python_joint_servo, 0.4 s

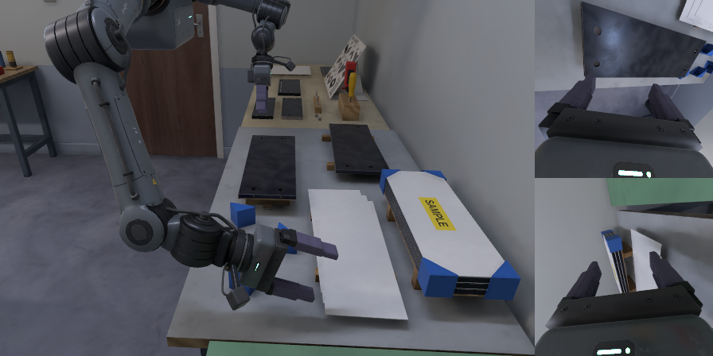R joints 38 81 -109 67 52 11 12, 446 -671 110, 94 8 -34, -34 -3 -94, 86. L joints 72 31 -88 128 -71 -18 1, 308 2 180, 0 -38 -93, 1 -93 38, 94. Torso joints 463. Base. Camera 389 -1183 554, -5 88 -46, 100 6 0
right.servo_j([0.664, 1.410, -1.897, 1.161, 0.906, 0.198, 0.204])
right.gripper.move(0.086)
left.servo_j([1.258, 0.539, -1.532, 2.233, -1.234, -0.317, 0.012])
left.gripper.move(0.094)
torso.move(0.463)
base.move(0.000, 0.000, 0.000)

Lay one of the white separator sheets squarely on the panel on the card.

right.servo_j([0.639, 1.374, -1.893, 1.117, 0.923, 0.192, 0.220])
left.servo_j([1.258, 0.541, -1.532, 2.234, -1.234, -0.317, 0.011])
